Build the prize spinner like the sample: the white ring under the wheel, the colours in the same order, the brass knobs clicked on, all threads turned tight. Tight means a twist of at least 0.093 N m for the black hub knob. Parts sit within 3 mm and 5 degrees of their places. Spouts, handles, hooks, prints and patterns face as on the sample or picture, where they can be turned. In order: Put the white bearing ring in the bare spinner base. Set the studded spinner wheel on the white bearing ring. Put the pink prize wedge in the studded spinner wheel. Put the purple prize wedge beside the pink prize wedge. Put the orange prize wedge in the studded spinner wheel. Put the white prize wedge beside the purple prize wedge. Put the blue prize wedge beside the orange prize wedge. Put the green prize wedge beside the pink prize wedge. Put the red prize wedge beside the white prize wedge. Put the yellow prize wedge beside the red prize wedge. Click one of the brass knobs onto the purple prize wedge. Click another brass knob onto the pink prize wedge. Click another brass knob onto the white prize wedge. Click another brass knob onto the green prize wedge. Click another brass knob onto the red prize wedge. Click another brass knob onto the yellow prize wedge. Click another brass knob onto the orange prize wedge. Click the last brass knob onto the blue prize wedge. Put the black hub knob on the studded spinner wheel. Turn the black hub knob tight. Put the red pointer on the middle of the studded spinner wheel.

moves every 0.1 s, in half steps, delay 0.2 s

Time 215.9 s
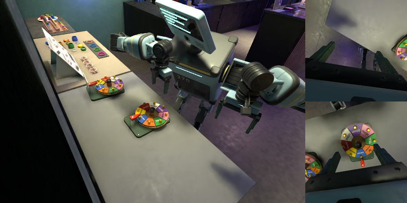C541 R514632430500600501559500419090e456594479 L581622359501600501420500560110e651598373

hold
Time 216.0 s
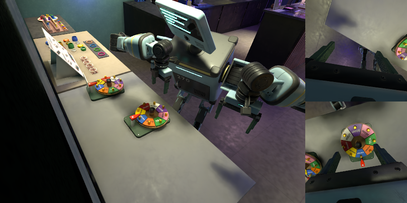C541 R514632430500600501559500419090e456594479 L581622359501600501420500560110e651598373

done
